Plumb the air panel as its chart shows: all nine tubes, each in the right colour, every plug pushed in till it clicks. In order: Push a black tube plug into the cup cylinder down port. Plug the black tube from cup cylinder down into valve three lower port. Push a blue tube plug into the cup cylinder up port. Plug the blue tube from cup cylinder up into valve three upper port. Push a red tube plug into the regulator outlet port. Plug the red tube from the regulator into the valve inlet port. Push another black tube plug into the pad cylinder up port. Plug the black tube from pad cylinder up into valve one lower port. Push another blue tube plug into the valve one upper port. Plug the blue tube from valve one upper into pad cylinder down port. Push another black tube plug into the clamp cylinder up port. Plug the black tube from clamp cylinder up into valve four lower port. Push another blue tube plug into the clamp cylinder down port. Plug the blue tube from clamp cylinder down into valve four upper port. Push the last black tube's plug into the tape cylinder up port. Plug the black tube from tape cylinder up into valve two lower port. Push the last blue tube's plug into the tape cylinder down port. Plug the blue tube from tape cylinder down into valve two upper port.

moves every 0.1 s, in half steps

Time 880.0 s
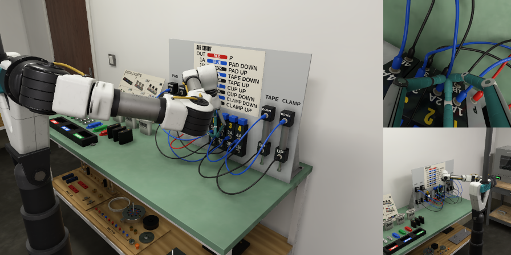C523 R530632546516597518426500567001t500491699i509504701m501502697e503571443

Rt500493500i505505499m485506502
Rt500493501i507504500m485506503
Ri504502501m488504502
Rt500499500m495502501
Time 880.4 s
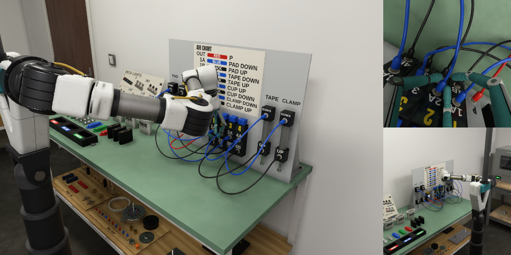C523 R530632546516597518426500567020t500484699i514508700m486508700e503571443

Rm501500500
R494484498t500495500i504502500m497502500
R492464494
R486432488m497501500
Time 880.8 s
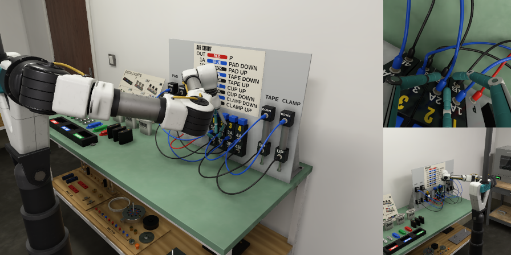C523 R530631546516597518426500567028t500479700i517510700m482511700e503571442

R482402482500502498500e512458488
R474380480500508498500t500496500i504503500m497502500e512450488
R464370479502516496500t500490500i509505500m492505500e512446490
R448374477502522496500t500486500i513508500m488508500
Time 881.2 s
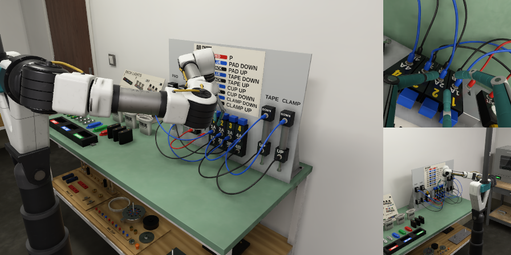C523 R526613543518597518429500570039t500473700i522513700m478513700e505563440

R430382473504526494500t500484500i515509500m485508500
R412392471504526494500t500484500i515509500m485509500e508448494
R398402469502528494500t500483500i515509500m485509500e508428494
R390410472502528494500t500483500i515508500m485509500e508400494
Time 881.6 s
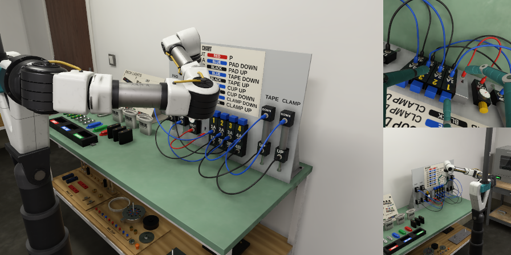C523 R514595538525595518440501580083t500452700i541524700m459524700e506555439

R384416472502528494500t500487499i512507499m488507499e502380494
R384418472504528494500e494370498
R382418470504528494500t500497500e484360502
R384418470504528496500e472354506
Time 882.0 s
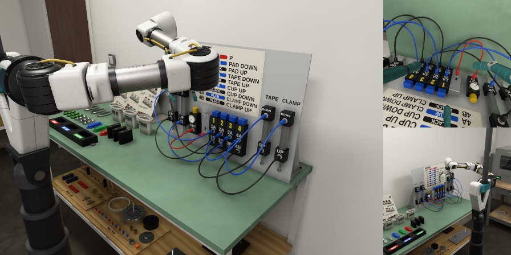C523 R498583534531594516452501588109t500439699i553531699m447531699e506534440

R384418472502526496500e464358511
R384418470502528496500e454362513
R384418472502528494500e444364515
R392422472502526494500e438374513
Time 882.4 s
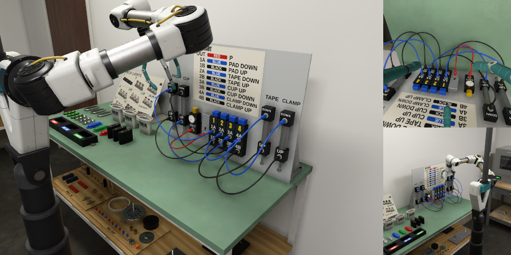C523 R478568528537592512468501595110t500438700i553531699m447531699e498510443

R404432475502520496500e442396509
R428450481502514498500e454424503
hold
R484488496
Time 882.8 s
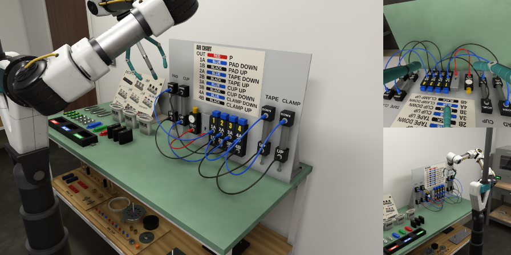C523 R465559525540591509477500597110t500438700i553531699m447531699e490494444

hold
hold
hold
hold
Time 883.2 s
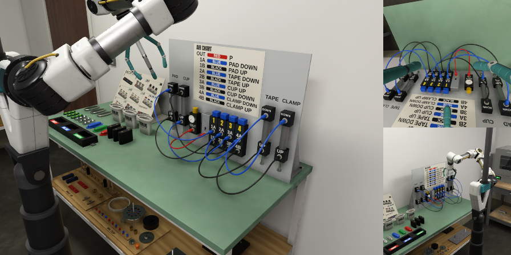C523 R465558524540591509478500597110t500438700i553531699m447531699e489494444

hold
hold
hold
hold
